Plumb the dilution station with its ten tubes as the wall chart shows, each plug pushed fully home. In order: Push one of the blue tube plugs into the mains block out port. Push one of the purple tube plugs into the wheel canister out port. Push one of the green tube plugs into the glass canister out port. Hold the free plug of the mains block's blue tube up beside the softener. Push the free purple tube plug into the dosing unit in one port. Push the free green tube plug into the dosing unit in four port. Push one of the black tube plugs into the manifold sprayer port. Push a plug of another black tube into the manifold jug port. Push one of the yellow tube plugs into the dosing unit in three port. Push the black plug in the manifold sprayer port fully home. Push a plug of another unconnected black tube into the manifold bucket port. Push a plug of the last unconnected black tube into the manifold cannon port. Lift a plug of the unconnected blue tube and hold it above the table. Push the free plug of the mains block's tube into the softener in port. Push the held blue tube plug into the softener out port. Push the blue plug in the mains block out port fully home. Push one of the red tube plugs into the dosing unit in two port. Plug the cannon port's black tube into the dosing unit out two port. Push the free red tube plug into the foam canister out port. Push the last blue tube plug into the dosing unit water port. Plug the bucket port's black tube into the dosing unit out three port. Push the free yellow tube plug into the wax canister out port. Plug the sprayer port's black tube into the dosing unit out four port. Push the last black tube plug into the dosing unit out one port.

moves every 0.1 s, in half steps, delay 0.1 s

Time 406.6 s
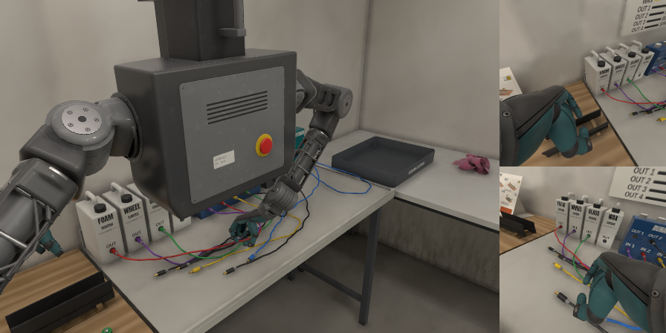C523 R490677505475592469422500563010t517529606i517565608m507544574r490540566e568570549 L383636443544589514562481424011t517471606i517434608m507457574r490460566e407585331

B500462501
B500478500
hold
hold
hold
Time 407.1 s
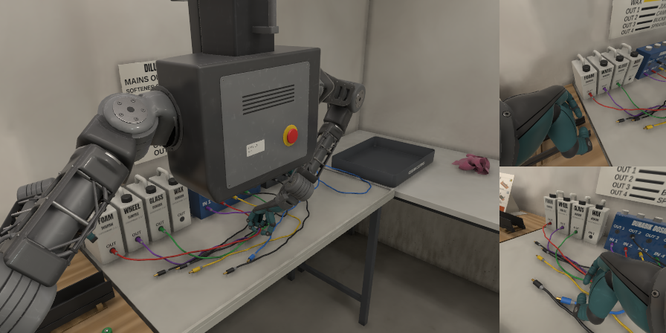C523 R502676517476592469422500562010t517529606i517565608m507544574r490540566e580570561 L395636455544589514563481424011t517471606i517434608m507457574r490460566e419585343

hold
hold
hold
hold
hold
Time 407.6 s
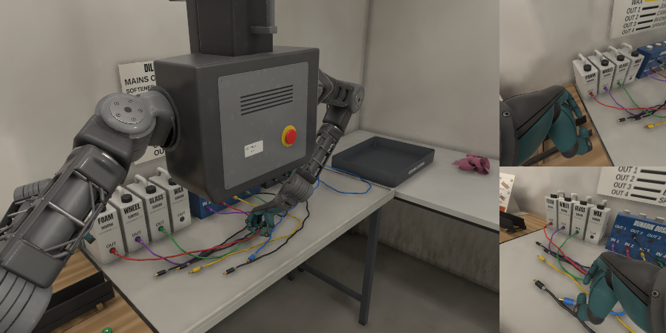C523 R501677516475592469422500562010t517529606i517565608m507544574r490540566e579570560 L394636454544589514563481424011t517471606i517434608m507457574r490460566e419585342

R502514500
R502532500
R502550502
R502558502e481540496
R504550502
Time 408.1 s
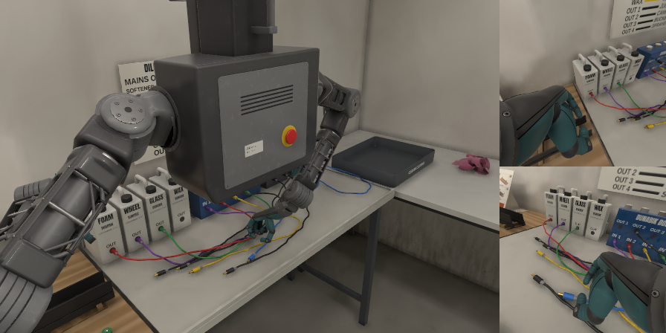C523 R501684517475592469422500562010t517529606i517565608m507544574r490540566e577574561 L394636454544589514563481424011t517471606i517434608m507457574r490460566e419585343

R504536500
R502518502
hold
hold
hold
hold
